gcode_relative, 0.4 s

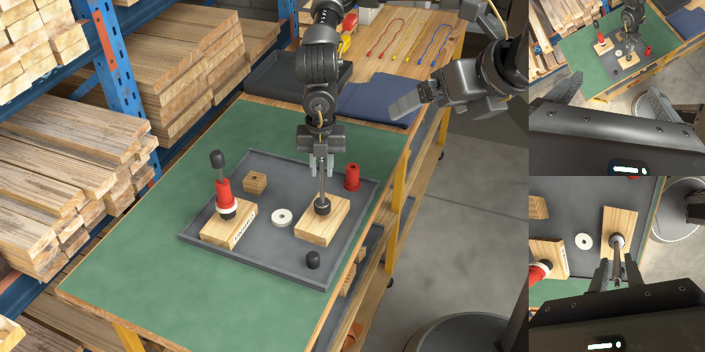R 487 -212 190, 0 0 -100, -97 23 0, 26. L 383 104 560, 36 -58 -73, -93 -28 -24, 110. Camera 648 690 982, -2 -75 -66, -99 10 -9

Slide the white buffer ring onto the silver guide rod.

T1 G91 G1 X2.0 Y-1.7 Z13.6 A-2.4 B0.2 C10.0 S68.4
